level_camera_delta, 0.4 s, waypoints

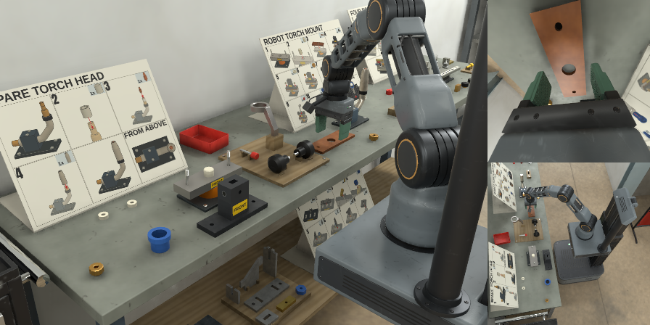R 260 578 1364, 0 100 1, -73 0 68, 69. Base. Camera 616, 0 45 89, 100 -1 0

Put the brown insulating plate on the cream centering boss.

R500524499499500500500 B500500500
